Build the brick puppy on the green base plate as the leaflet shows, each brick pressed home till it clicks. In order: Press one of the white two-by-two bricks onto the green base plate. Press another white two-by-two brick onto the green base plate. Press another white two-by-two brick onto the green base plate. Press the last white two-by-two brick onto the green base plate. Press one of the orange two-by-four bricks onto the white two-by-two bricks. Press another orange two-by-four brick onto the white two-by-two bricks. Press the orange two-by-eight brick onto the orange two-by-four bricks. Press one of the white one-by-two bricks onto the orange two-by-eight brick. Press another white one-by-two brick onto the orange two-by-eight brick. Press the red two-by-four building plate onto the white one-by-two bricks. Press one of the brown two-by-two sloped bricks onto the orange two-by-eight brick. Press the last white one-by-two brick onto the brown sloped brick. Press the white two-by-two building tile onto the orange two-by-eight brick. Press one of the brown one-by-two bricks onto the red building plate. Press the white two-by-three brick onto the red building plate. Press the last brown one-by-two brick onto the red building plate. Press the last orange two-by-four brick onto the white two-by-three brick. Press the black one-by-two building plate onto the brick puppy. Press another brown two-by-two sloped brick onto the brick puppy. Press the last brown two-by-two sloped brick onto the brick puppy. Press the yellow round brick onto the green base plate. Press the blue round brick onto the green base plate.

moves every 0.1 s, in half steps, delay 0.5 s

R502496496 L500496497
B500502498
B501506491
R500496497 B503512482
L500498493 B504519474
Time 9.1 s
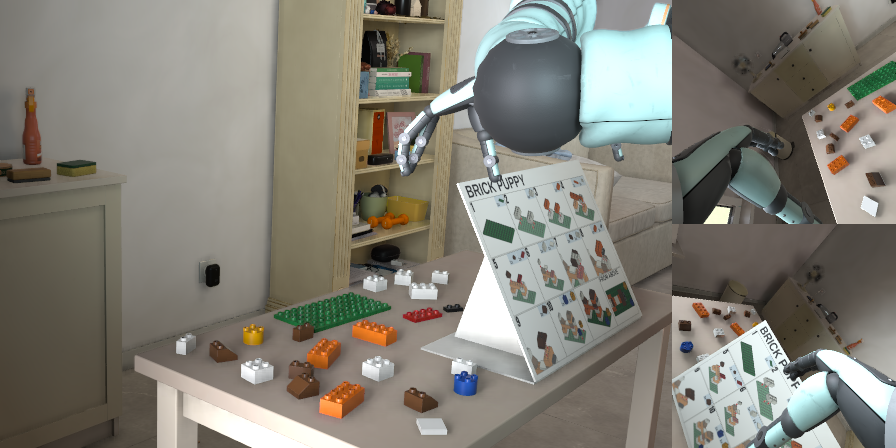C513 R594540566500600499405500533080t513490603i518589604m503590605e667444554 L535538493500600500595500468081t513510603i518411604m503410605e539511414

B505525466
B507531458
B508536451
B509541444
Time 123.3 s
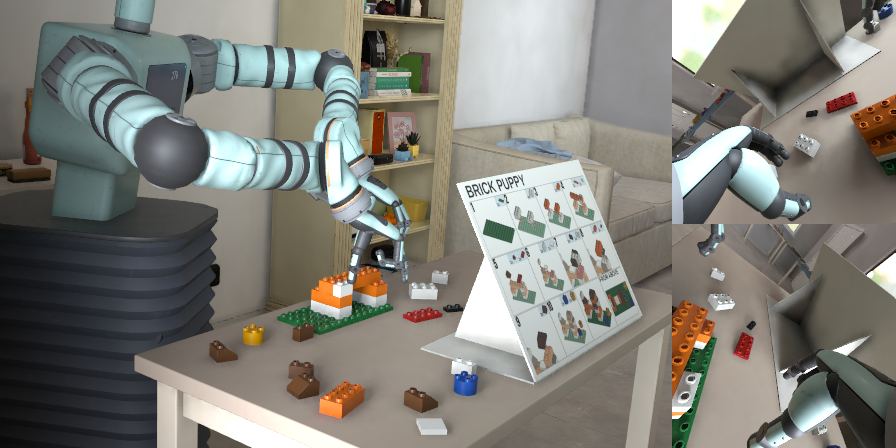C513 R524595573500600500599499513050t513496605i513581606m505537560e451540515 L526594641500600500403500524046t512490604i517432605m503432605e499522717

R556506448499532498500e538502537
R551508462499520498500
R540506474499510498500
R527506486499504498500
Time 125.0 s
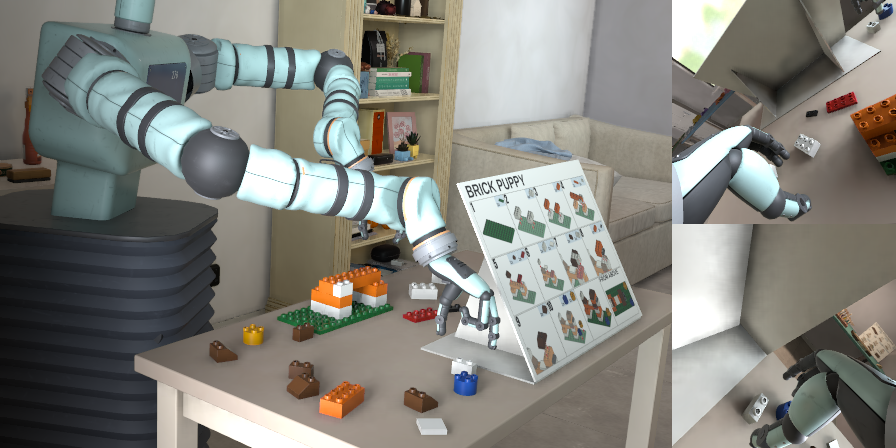C513 R552605538500600500581500441042t513502604i513577605m505537562e463545528 L526594641500600500403500524046t512490604i517432605m503432605e499522717

Rt501500500
Rt501507498i501492498m500500498
Rt502513496i502485496m500500497
Rt501515496i502484495
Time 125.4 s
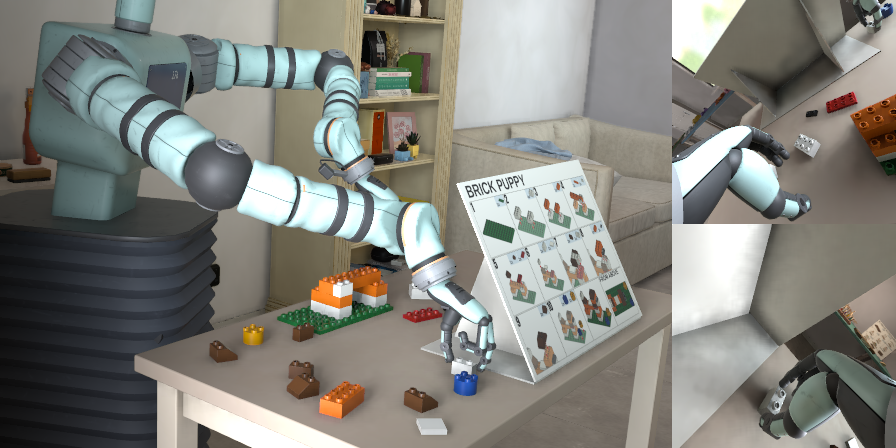C513 R552614538500600500580500441020t513517604i513562605m505537562e464549531 L526594641500600500403500524046t512490604i517432605m503432605e499522717

Rt501517496i502483495m500500497
Rm500500497
R496494501
R492482503500496500500m500500497
R487468506500488500500
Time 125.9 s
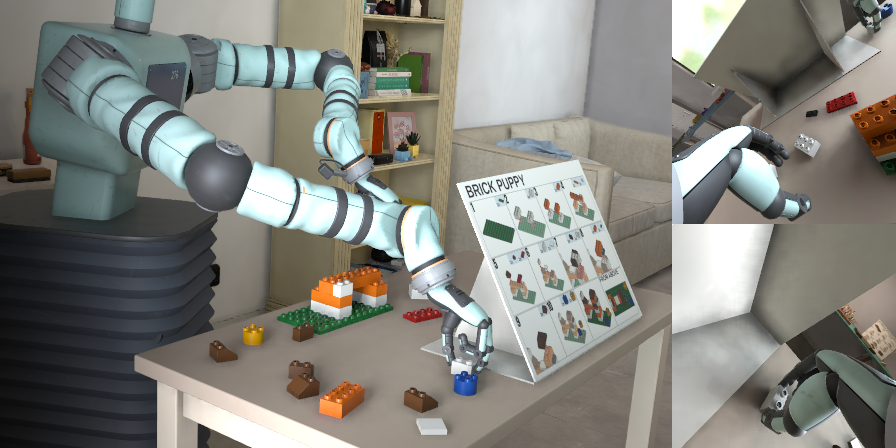C513 R552615538500600500580500441016t513519604i513558605m505537560e464550532 L526594641500600500403500524046t512490604i517432605m503432605e499522717

R472458520500478500500
R454454535500468500500m500500498
R439452552500460500500e466470451
R429454567501456502500
R426462576501456502500m500501498
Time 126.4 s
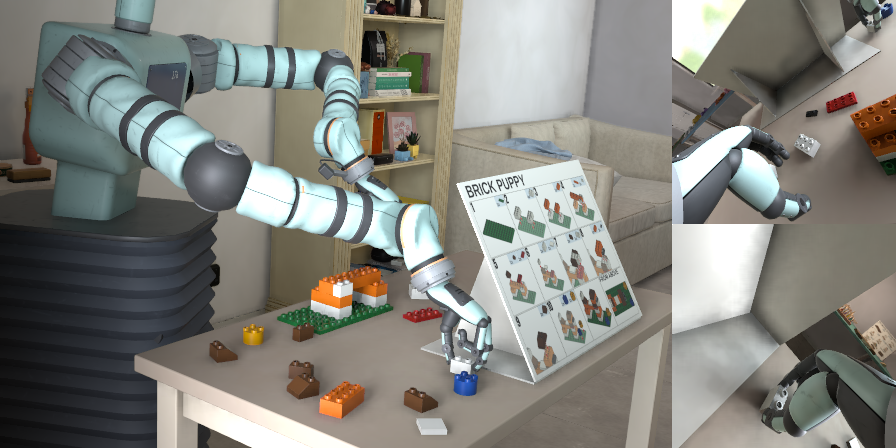C513 R551613538500600500581500442015t513519604i513558605m506537557e463549531 L526594641500600500403500524046t512490604i517432605m503432605e499522717

R425466582501456502500
R424472583500454503500
R425476582500450503500
R428478582501448502500
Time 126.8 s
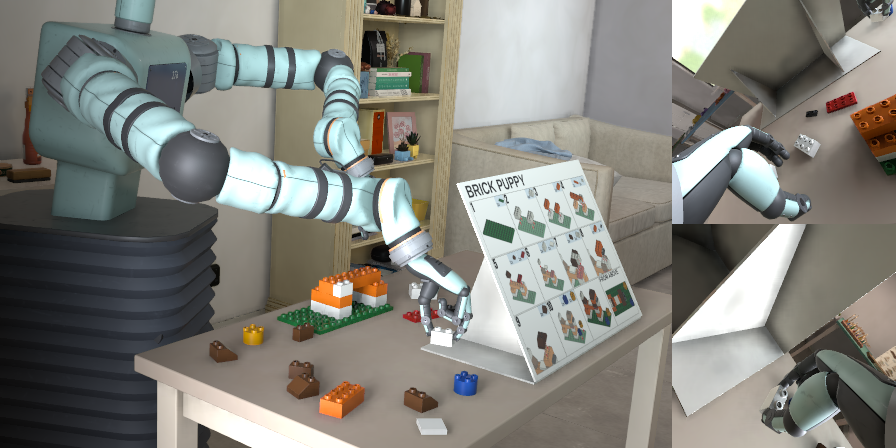C513 R541603548501600499594499466015t513519604i513558605m506537554e454542518 L526594641500600500403500524046t512490604i517432605m503432605e499522717

R432478584501446502500
R436480584502442503500
R441482583502440503500
R446486580501442502500
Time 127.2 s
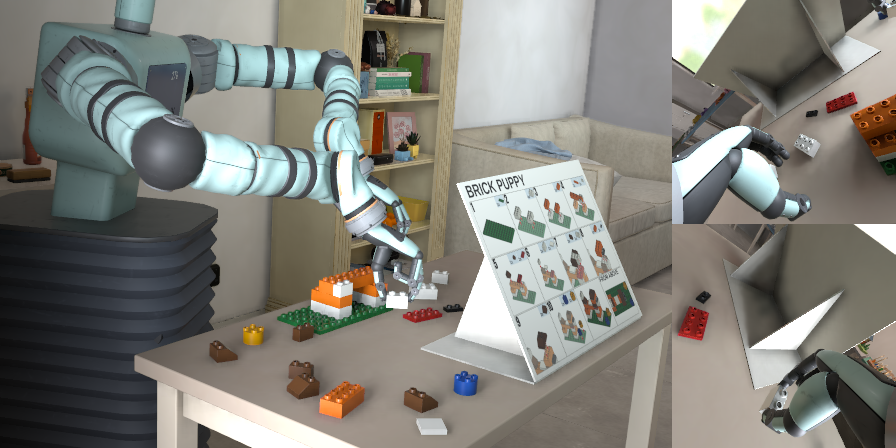C513 R526597563500600499600499495016t513519604i513558605m506538553e449540514 L526594641500600500403500524046t512490604i517432605m503432605e499522717

R451492573501448502500
R460502562501458502500
R468514549501468502500
R481520528502482499500
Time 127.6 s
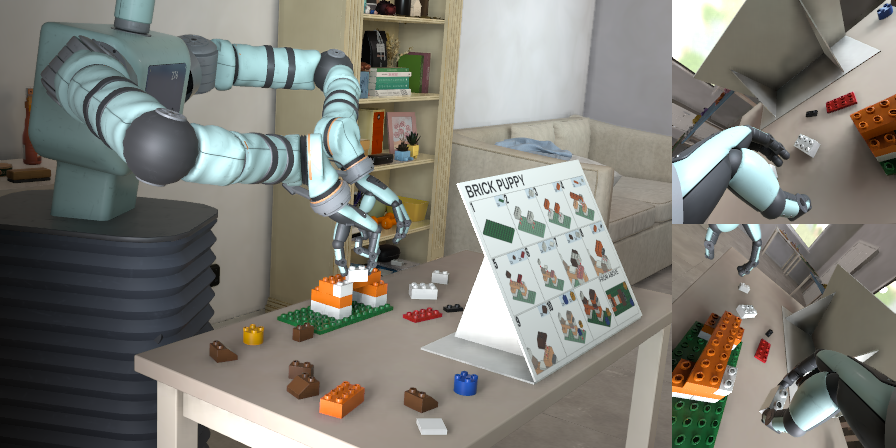C513 R512592581500600499593500536016t513519604i513558605m506538552e448538513 L526594641500600500403500524046t512490604i517432605m503432605e499522717

R491522511
R495514503
hold
hold
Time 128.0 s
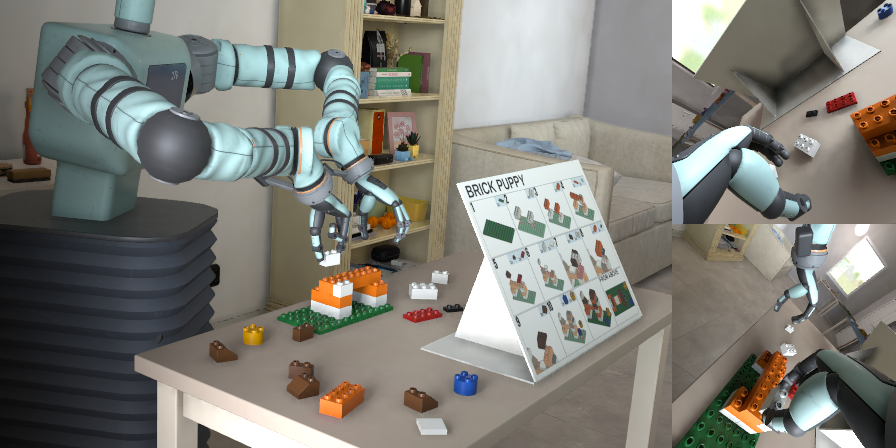C513 R501592597500600499573501568016t513519604i513558605m506538552e452538516 L526594641500600500403500524046t512490604i517432605m503432605e499522717

hold
R498498501501500502500e506492501
R499498498501498502500e504490499
R500500497501498502500e500496500
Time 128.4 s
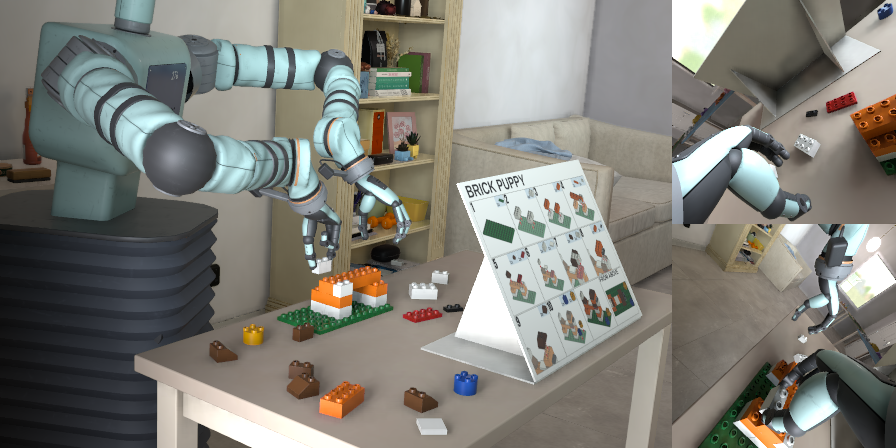C513 R499596601500600500567500574016t513519604i513558605m506538552e453542517 L526594641500600500403500524046t512490604i517432605m503432605e499522717

R499506498e498504501
R497508500
R497508500
R498508501
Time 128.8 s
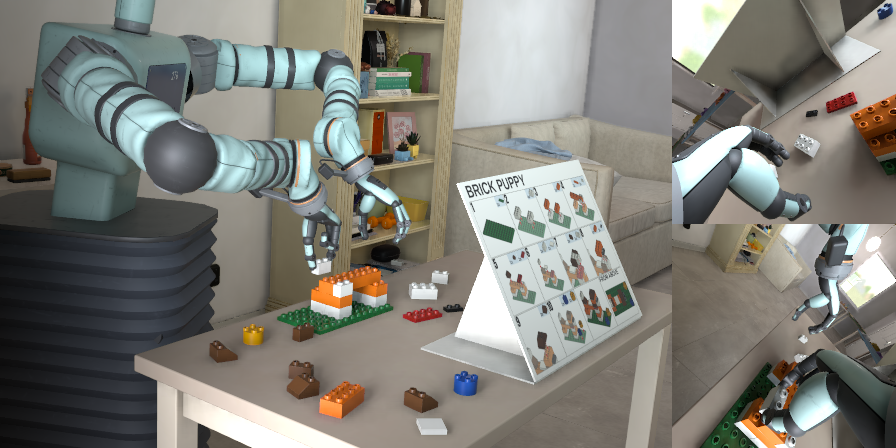C513 R499596601499600500567500574016t513519604i513558605m506538552e453542517 L526594642500600500403500524046t512490604i517432605m503432605e499522717

R498508501
R500508500
R500508500
R497506500
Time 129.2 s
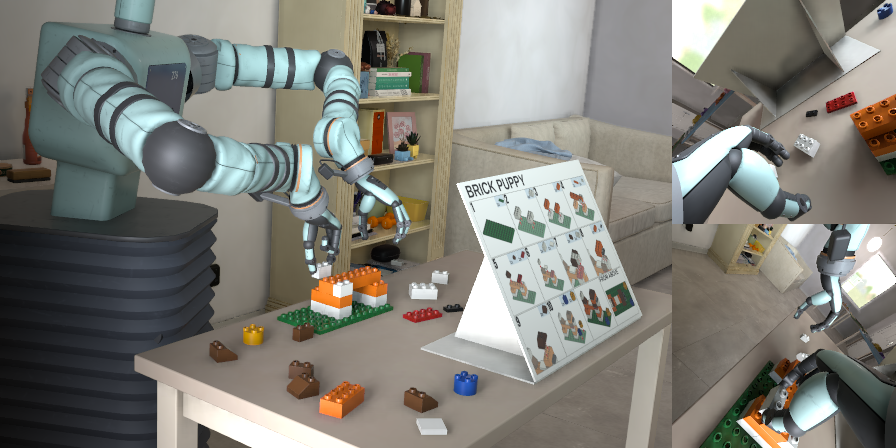C513 R499598600499600501567500575016t513519604i513558605m506538552e453542517 L526594641500600500403500524046t512490604i517432605m503432605e499522717

R497502500
hold
hold
hold
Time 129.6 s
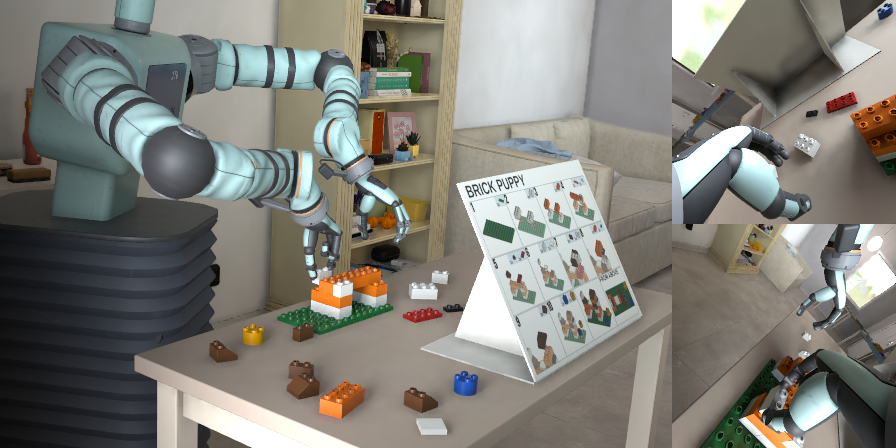C513 R499601600499600501567500575016t513519604i513558605m506538552e453543517 L526594641500600500403500524046t512490604i517432605m503432605e499522717

R498498501500498500500
hold
R500500500
R500502500
R498502501
R497502502
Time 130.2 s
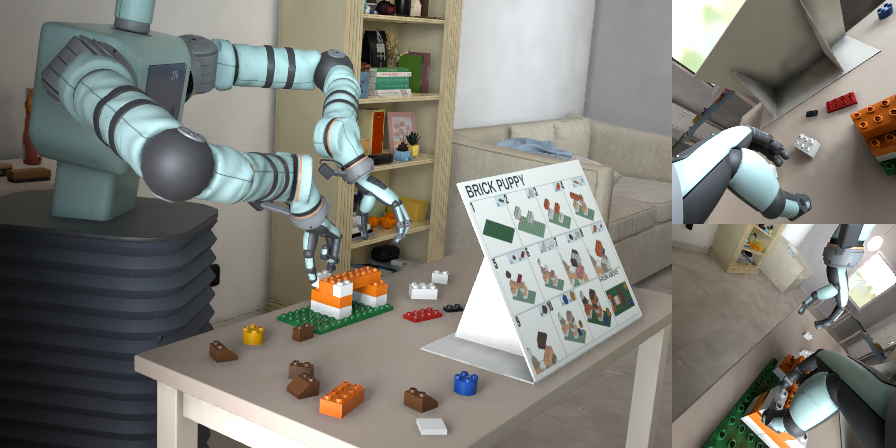C513 R499602600499600501567500575016t513519604i513558605m506538552e452544517 L526594642500600500403500524046t512490604i517432605m503432605e499522717

R497504502
R498506501
hold
R498504501
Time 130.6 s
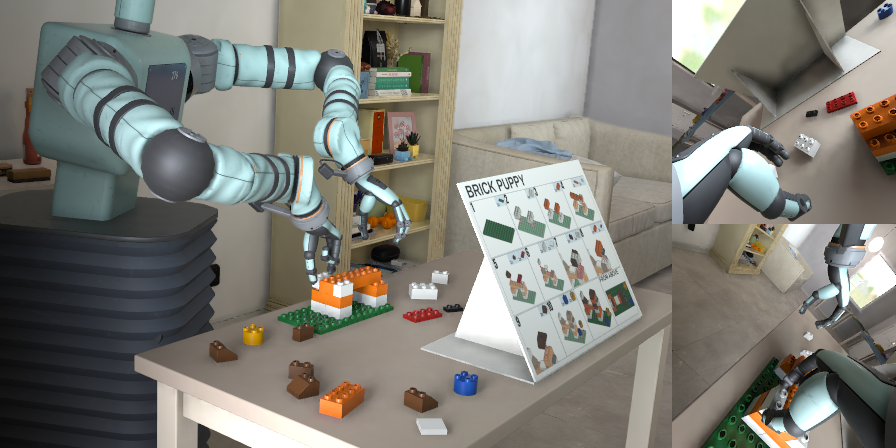C513 R499602600499600501566500575016t513519604i513558605m506538552e452544518 L526594642500600500403500524046t512490604i517432605m503432605e499522717

R497506500
R497506500
R498508501
R498510501
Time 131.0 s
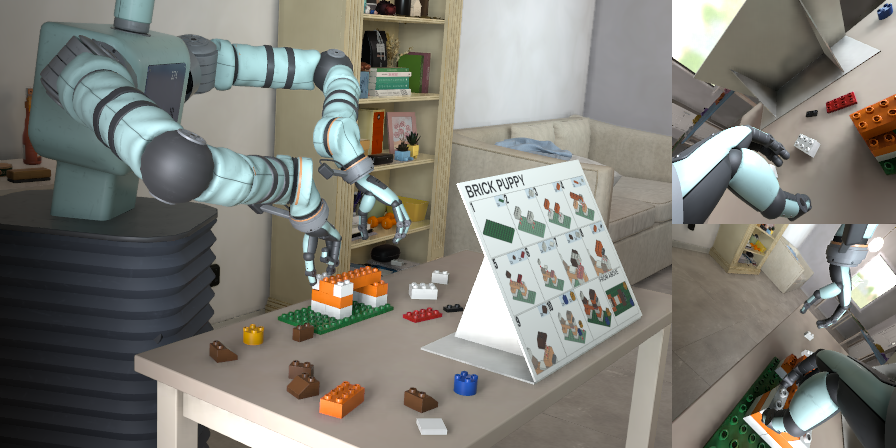C513 R499603600499600501566500575016t513519604i513558605m506538552e452545518 L526593641500600500403500524046t512490604i517432605m503432605e499522717

R498498501
hold
R498500501
hold
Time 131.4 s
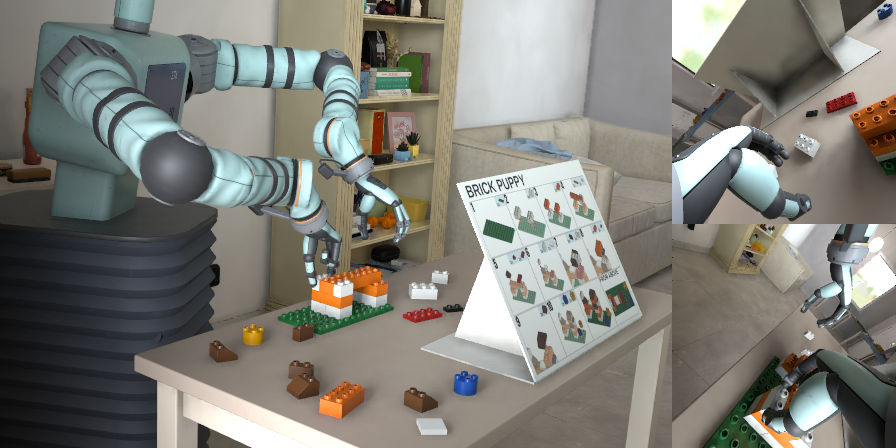C513 R499604600499600501566500575016t512519604i513558605m506538552e452545518 L526593642500600500403500524046t512490604i517432605m503432605e499522717

hold
hold
R498496501t501514497i501487497
R498494501t500506499i500495499
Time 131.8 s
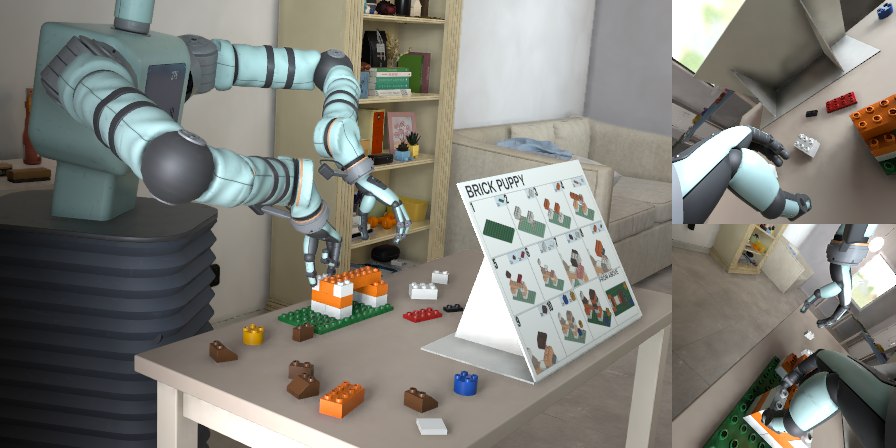C513 R499603600499600501566500575016t513519604i513558605m506538552e452545518 L526594641500600500403500524046t512490604i517432605m503432605e499522717

Rt500499500i500501500
R498492501
R497482500t500498500i500501500
R500470500t500498500i500502500
R514460502t500495500i500505500m500500501
R529458504t500495500i500506500m500499505
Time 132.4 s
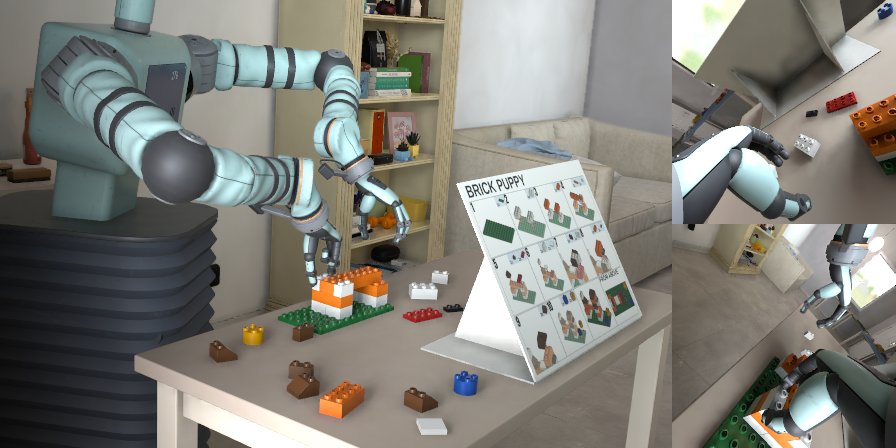C513 R499603600498600501566500575017t512519604i513558605m506538552e452545518 L526594641500600500403500524046t512490604i517432605m503432605e499522717

R541472503m500498506
R544486501t500498500m500499506
R536494502m500500505
R523500501499500498500m500500504
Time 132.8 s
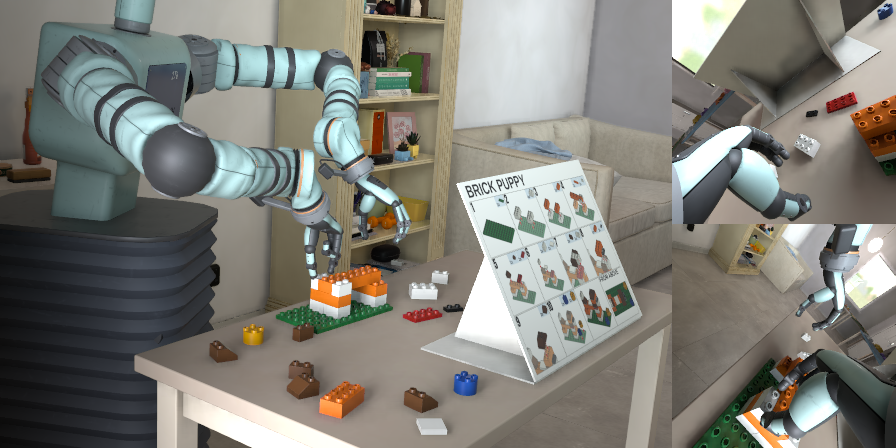C513 R500599600499600501566500575020t512516604i513561605m506538552e453543517 L526593641500600500403500524046t512490604i517432605m503432605e499522717

R510500500
hold
hold
hold
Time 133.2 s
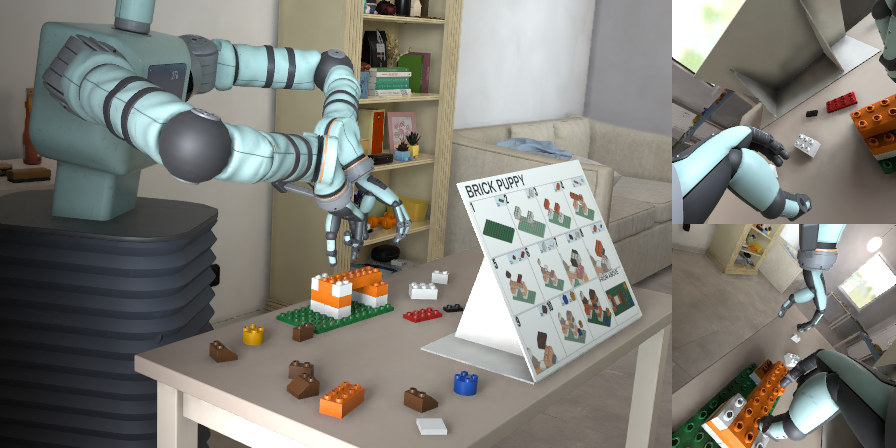C513 R509594600498600501566500575026t512512604i513566605m506536559e457538520 L526594642500600500403500524046t512490604i517432605m503432605e499522717

Rt501498501i500504501
Rt501491501i500511501
Rt500483500i500518500
Rt500481498i500519498
Rt500485498
hold
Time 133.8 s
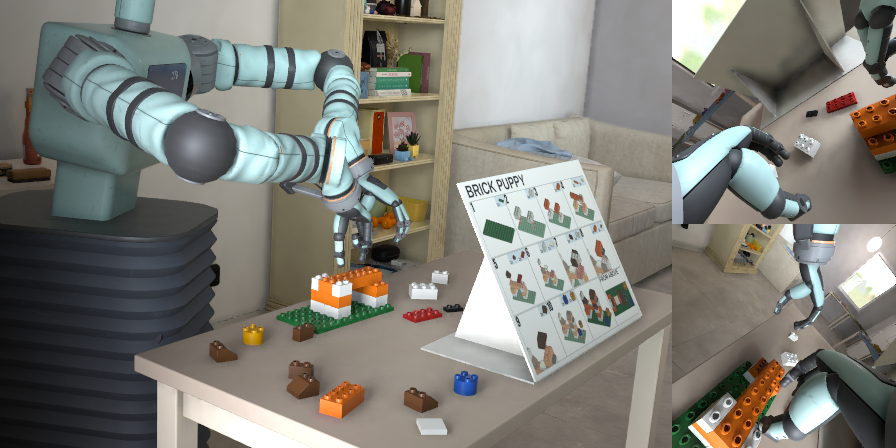C513 R512594600499600501566500575027t512512604i513566605m506536562e459539521 L526594642500600500403500524046t512490604i517432605m503432605e499522717

hold
hold
R510492500500510500500t500502501i500497501 L500492517
R520486501500524500500t500508501i500492499 L504486537
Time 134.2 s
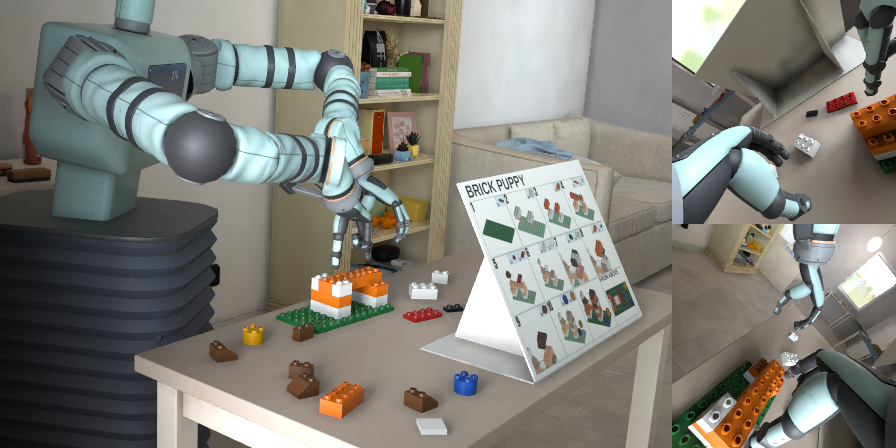C513 R512594600499600501566500575056t513493604i513587604m506536562e459539521 L526594642500600500403500524046t512490604i517432605m503432605e499522717

R528486502500540500500t500511498i500488494 L507486559
R536486502500554500500t500512494i500488490 L511490575
R541490503500568500500i500489487 L511496575
R544494503499576498500i500494492 L510504566500502500500
R546500502498580497500t497498492i500497495 L507508549
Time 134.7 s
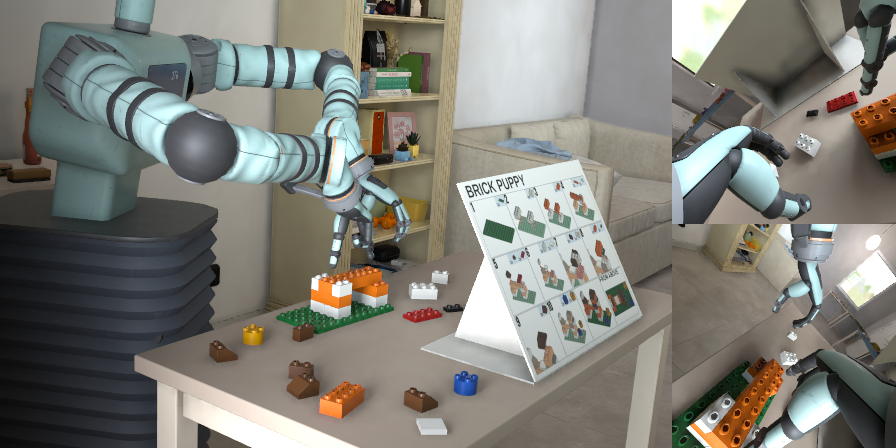C513 R513594600499600501568500573059t513490603i513588604m506536562e459538521 L526593643500600500403500524046t512490604i517432605m503432605e498521718

R544506501498582497500i500498498 L503508532
R543510502499582498500t499499487i500498499 L501502516
R543516502499582498500t499501493i500499500
R540522501497576500500t500504495
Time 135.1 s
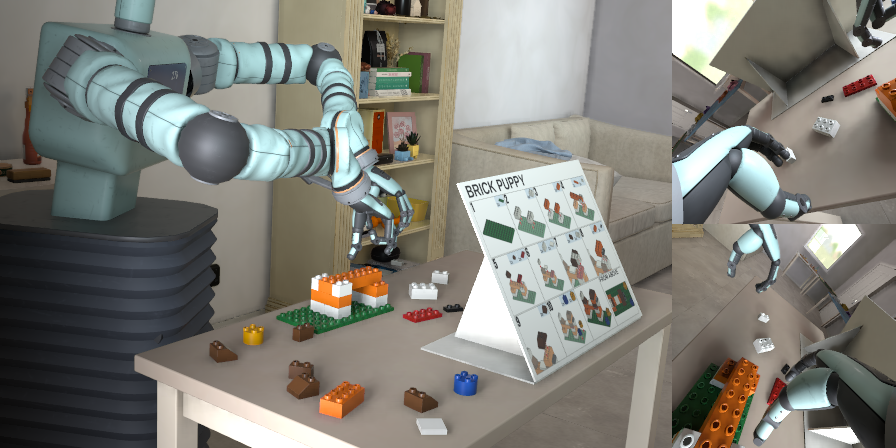C513 R521592600498600501591501540034t516507603i513572596m506536562e463540526 L529592658500600500403500524046t512490604i517432605m503432605e491519731

R537524501497568500500t500504497e528508585
R530526501497558500500t500502500i500498500
R524526500499546498500t500504500i501494499m500500499
R517524500499532498500t500502499i500499500m500500501
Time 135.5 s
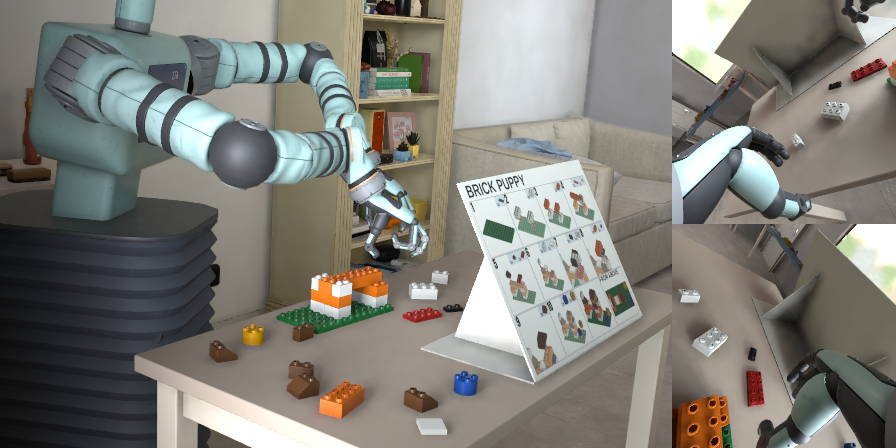C513 R531594601499600501598501479033t513506596i513567591m506536562e472543540 L530593666500600500403500525046t512490604i517432605m503432605e487518737

R512518499499520498500t500501499i500502500
R504508499
R499500498500502500500
hold
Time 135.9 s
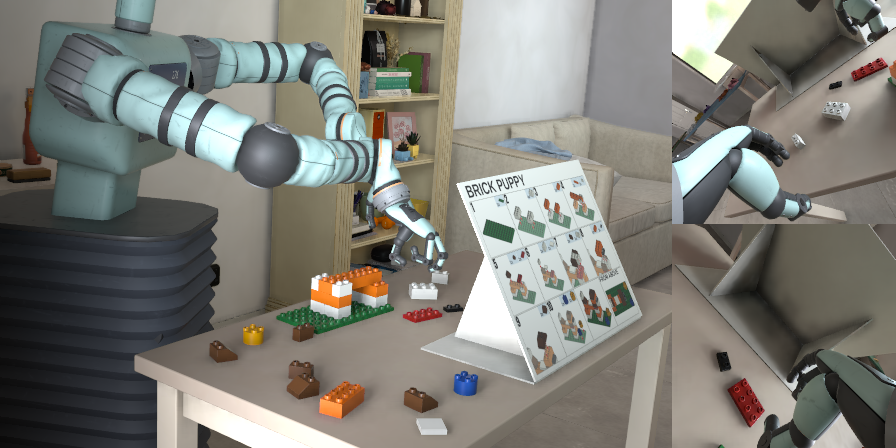C513 R540600601499600500574501433028t513510591i513567591m506536562e478546558 L530593666500600500403500525046t512490604i517432605m503432605e487518737

hold
hold
hold
L498498497
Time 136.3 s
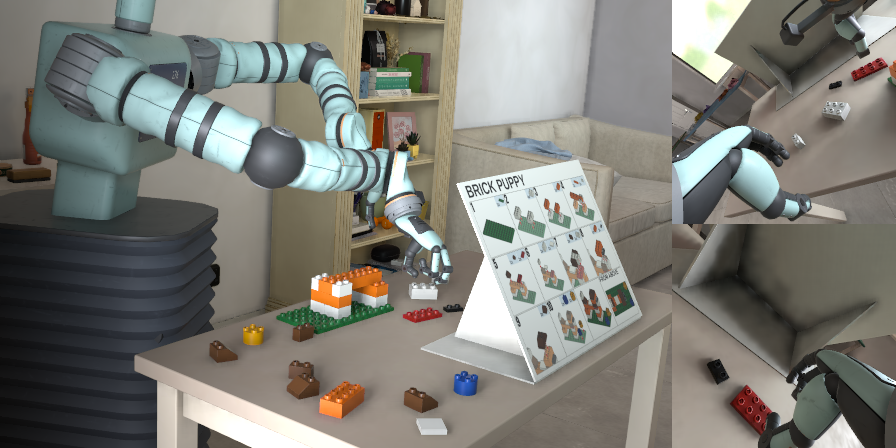C513 R544604601500600500561500421026t513512591i513566591m505536563e478547566 L530594666500600500403500525046t512490604i517432605m503432605e487518737

R497496495
L496496498
R496498498 L496496498
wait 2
R497512500
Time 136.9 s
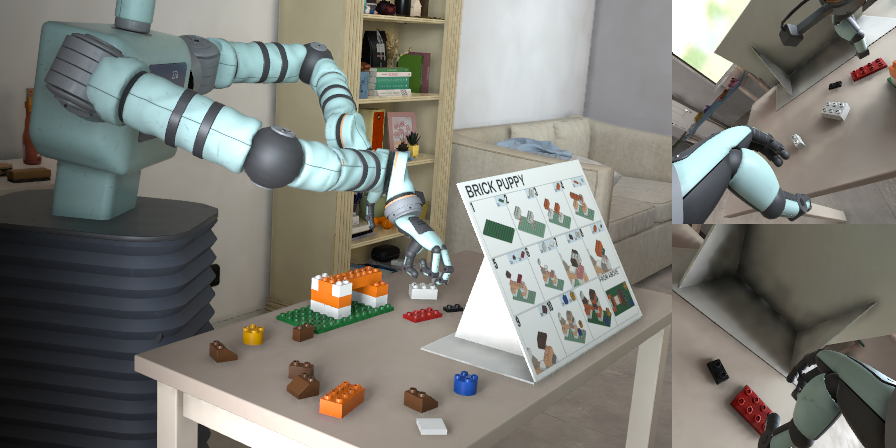C513 R544604601499600500561500421027t513512591i513567591m505536563e479547566 L530594666500600500403500525046t512490604i517432605m503432605e487518737

R496530498
R496544498
R497548500500500497500
R497540500
R497528500
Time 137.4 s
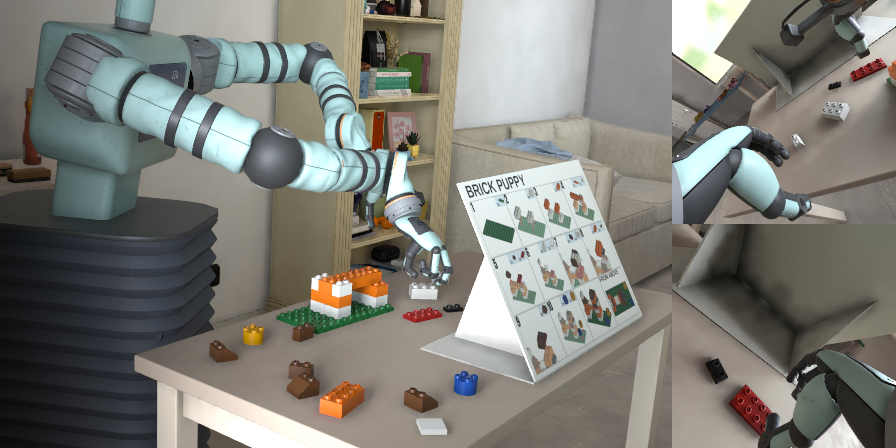C513 R543604601499600500561500421027t513512591i513567591m505536563e478548565 L530594665500600500403500525046t512490604i517432605m503432605e488519737

R497518500
R496510498
R496506498
R497504500
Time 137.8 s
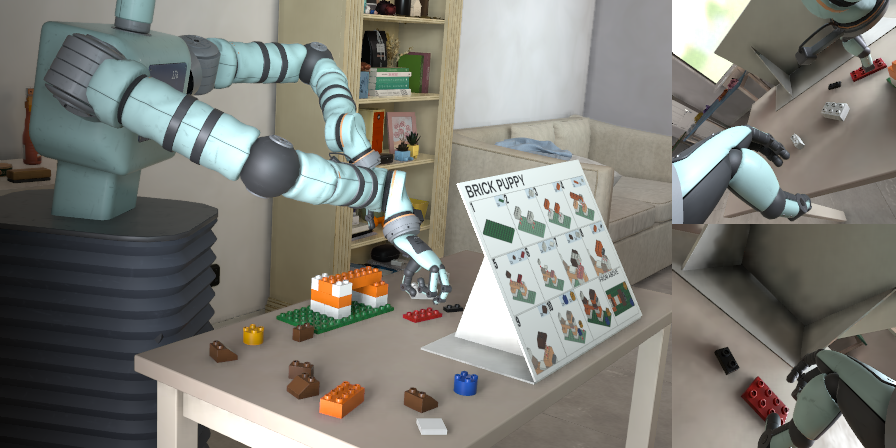C513 R543614601500600500561500421027t513512591i513567591m505536563e477552568 L530594665500600500403500525046t512490604i517432605m503432605e488519737

R497500500
hold
hold
Rt501505500i500495500
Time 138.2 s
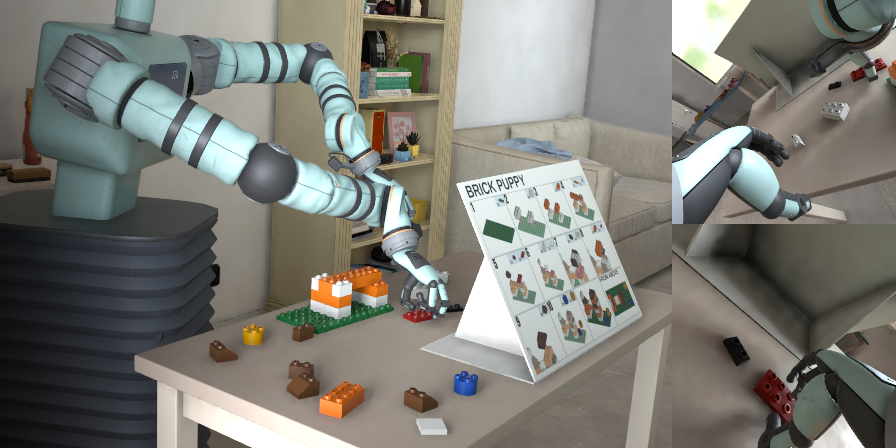C513 R543619601500600500561500421027t513512591i513567591m505536563e476554570 L530594665500600500403500525046t512490604i517432605m503432605e488519737

Rt502511500i501489501
Rt502512500i501488501
Rt500501500i500499500m500500499
Rt500502498i501498498m500500498
Rt500505497i501494496m500500497
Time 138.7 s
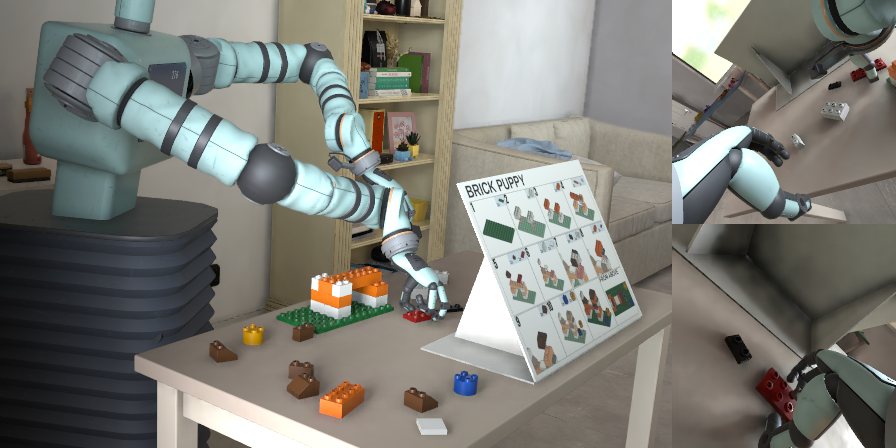C513 R543620601500600500561500421027t513512591i513567591m505536563e476554570 L530594665500600500403500525046t512490604i517432605m503432605e488519737

hold
Rt501508498i501492498m500500497
Rt501509498i501492498m500500497
hold
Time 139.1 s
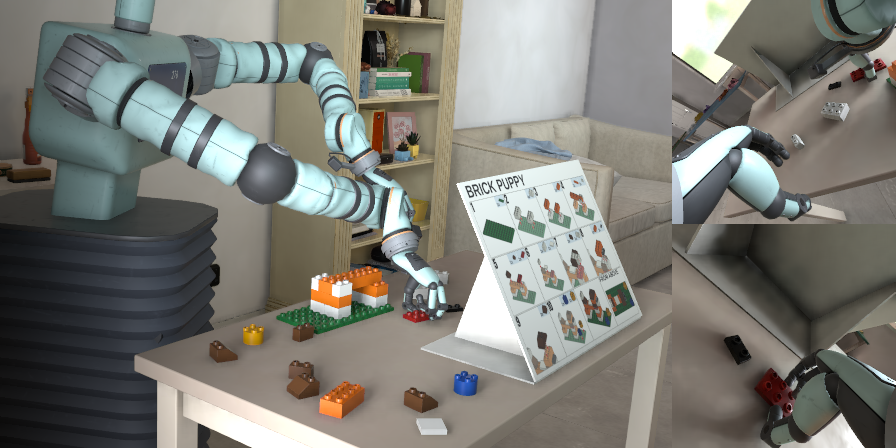C513 R543620601500600500561500421017t514519591i514560592m505536562e476554570 L530594665500600500403500525046t512490604i517432605m503432605e488519737

Ri501491498m500500497
R498492497
R498484497
R497478500m500500498
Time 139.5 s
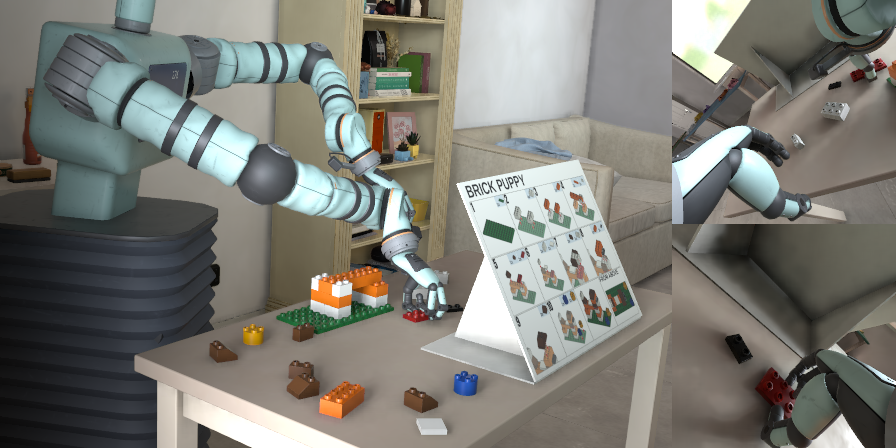C513 R543620601500600500561500421016t514519590i514559590m506536559e476555570 L530594665500600500403500525046t512490604i517432605m503432605e488519737

R497476500
R496474498500496500500
R494466499500492500500m500501498e506482481
R489456498503482500500
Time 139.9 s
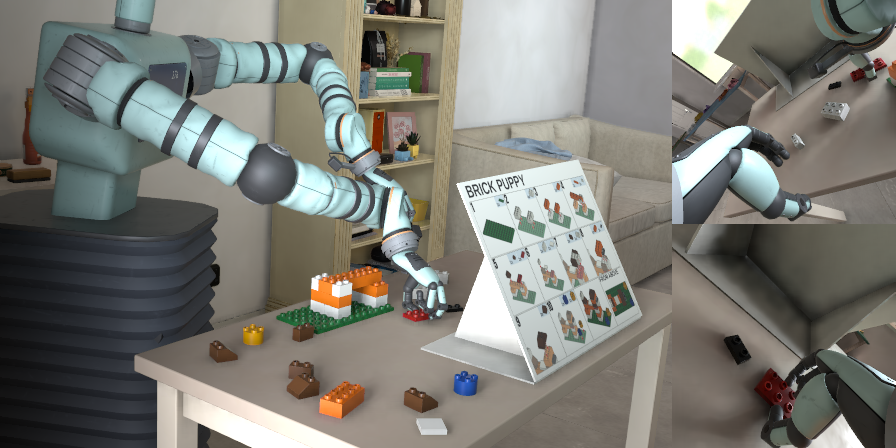C513 R543619601500600500561500421016t514519590i514559591m506536556e476554570 L530594665500600500403500525046t512490604i517432605m503432605e488519737

R481446494504468502500
R467444491504454502500
R450444491506440501500
R440452491507432503500
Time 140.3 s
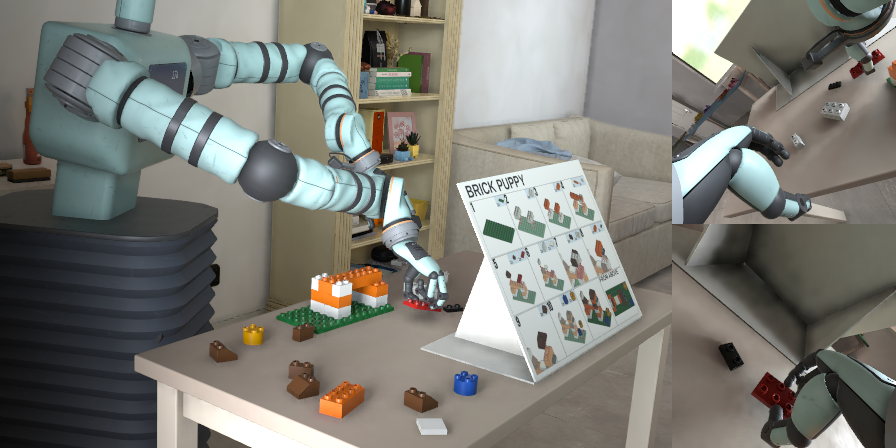C513 R543614601500600500563500422015t514519591i514559592m506536554e476553568 L530594665500600500403500525046t512490604i517432605m503432605e488519737

R436460489506428505500
R434468490506426505500e459474414
R434476490506426505500 Le504494495
R434484490505426507500
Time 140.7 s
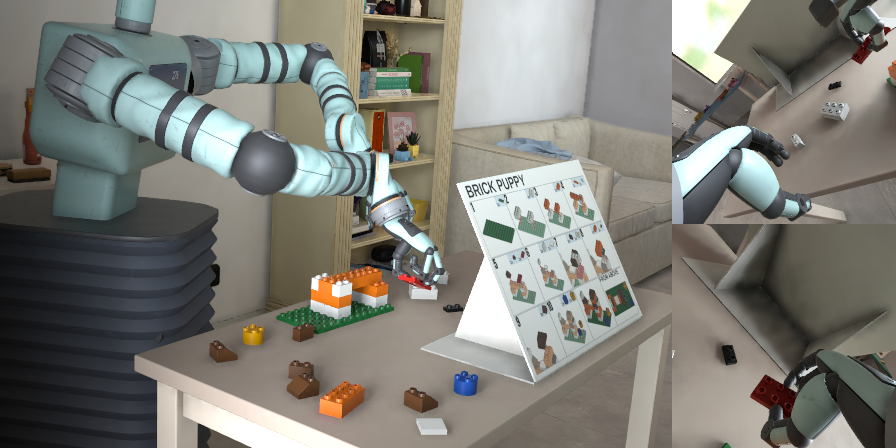C513 R538603600500600503583502444016t514519591i514559592m506537553e476548554 L530594665500600500403500525046t512490604i517432605m503432605e488519737

R434488490503426508500
R438494492503428508500
R444502493503432508500
R455510495503440508500
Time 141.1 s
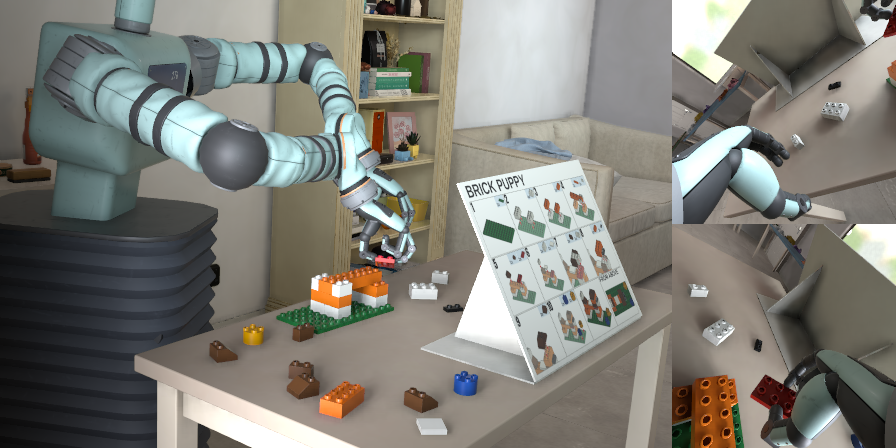C513 R522595598494600505600506503016t514520591i514559592m506537553e465541529 L530594665500600500403500525046t512490604i517432605m503432605e488518737

R469514497502450506500
R480518499501464504500
R490522500501482502500
R496516501500492500500
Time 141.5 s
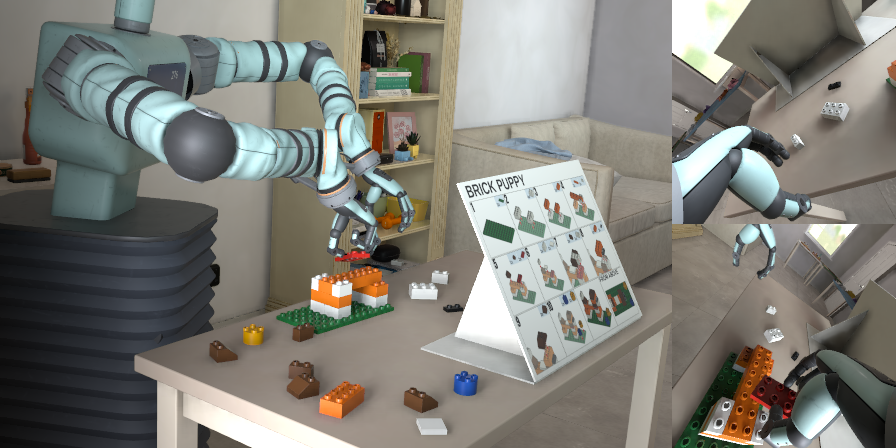C513 R510594596488599502587509549016t514520591i514559592m506537553e459538521 L530594665500600500403500525046t512490604i517432605m503432605e488518736

R497506500500498500500
hold
hold
hold
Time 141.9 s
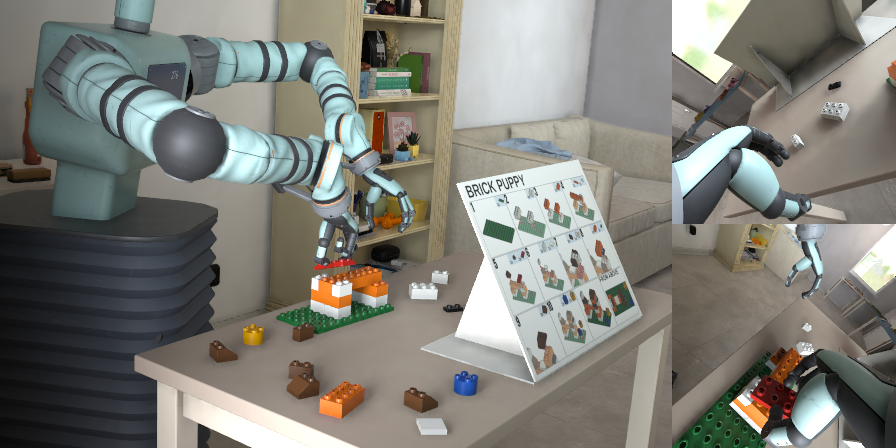C513 R504598595485599499566511574016t514520591i514559592m506537553e456538518 L530594665500600500403500525046t512490604i517432605m503432605e488518736

hold
hold
R500496503
hold
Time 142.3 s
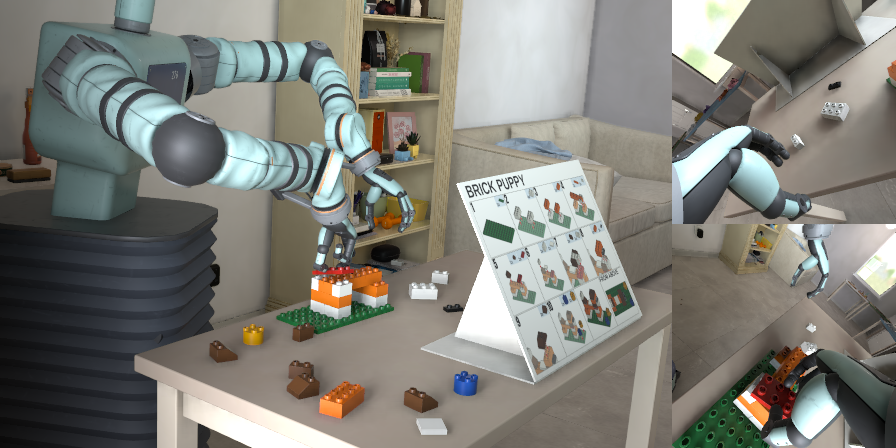C513 R503600595485599499565511576016t514519591i514559592m506537553e456539519 L530594665500600500403500525046t512490604i517432605m503432605e488518736

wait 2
R497498500508502504500
R497500500516504509500
R497500500522504511500
R497500500525506512500
R497500500521506509500
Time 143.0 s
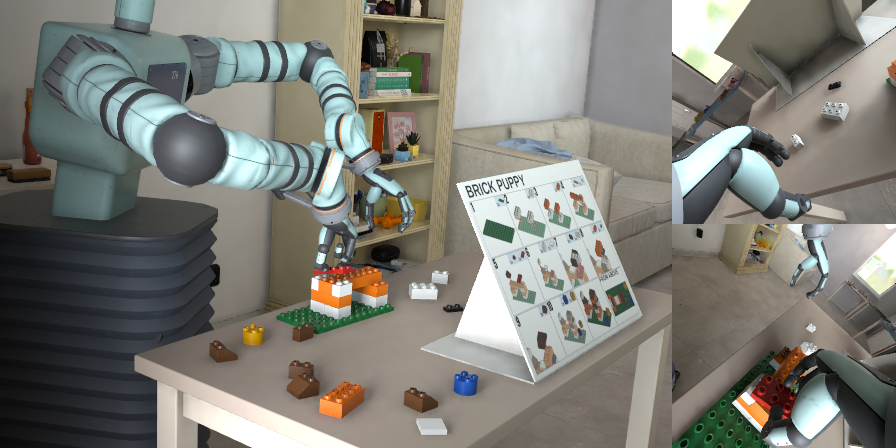C513 R504599596485599499565511576016t514519591i514559592m506537553e456539519 L530594665500600500403500525046t512490604i517432605m503432605e488518736

R498500501515504507500
R498498501508502501500
hold
R496498501500500500500
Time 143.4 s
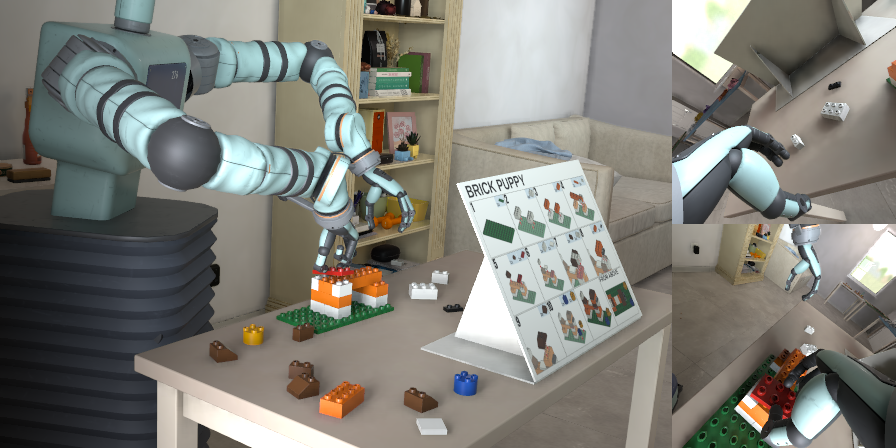C513 R503600596479597510566507575016t514519591i514559592m506537553e454541518 L530594665500600500403500525046t512490604i517432605m503432605e488518736

hold
hold
hold
R498498501
